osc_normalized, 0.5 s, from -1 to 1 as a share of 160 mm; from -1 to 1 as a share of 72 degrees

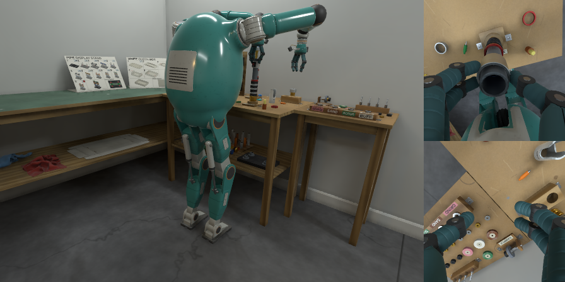R 536 -281 1018, -1 0 -100, 63 78 -1, 51, tips 0 -35 146, 12 33 147, -12 34 147. L 377 -71 1058, 1 -1 -100, -34 -94 0, 34, tips 0 26 145, 12 -25 146, -12 -26 146. Base. Camera -1064 -870 1074, 75 58 -32, 63 -78 3

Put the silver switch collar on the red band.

[0.000, 0.000, 0.000, 0.000, 0.000, 0.000, 0.18, 0.000, 0.000, 0.000, 0.000, 0.000, 0.000, 0.000, 0.000, 0.000, 0.000, 0.001, -0.367, 0.000, 0.000, 0.000, 0.69, 0.000, 0.006, 0.004, 0.000, 0.000, 0.000, 0.000, -0.007, 0.002, 0.000, 0.000, 0.000]
